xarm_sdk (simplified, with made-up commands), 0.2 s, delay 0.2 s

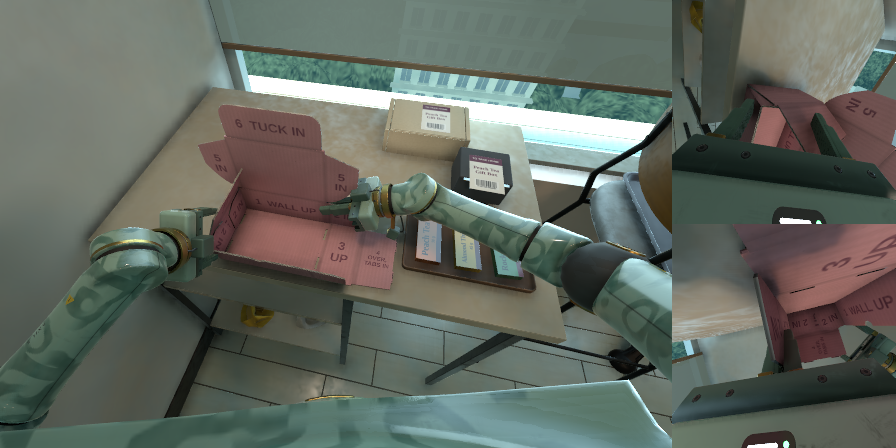R 523 -13 58, 26 88 -41, -96 29 1, 3. L 446 216 94, 67 -12 -73, 72 -12 68, 81. Base. Camera 113 -5 583, 57 -4 -82, -7 -100 0
right.set_servo_cartesian([523.1, -13.0, 58.0, 178.1, 65.9, -108.3])
right.set_gripper_position(20)
left.set_servo_cartesian([445.7, 216.1, 93.5, 137.2, 0.5, 80.1])
left.set_gripper_position(623)
base.move(0.0, 0.0, 0.0)

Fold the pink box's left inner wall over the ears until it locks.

right.set_servo_cartesian([522.6, -11.1, 56.9, 178.2, 65.1, -108.0])
right.set_gripper_position(0)
left.set_servo_cartesian([460.6, 203.2, 93.6, 134.8, 0.1, 65.3])
base.move(0.0, -0.1, 0.0)
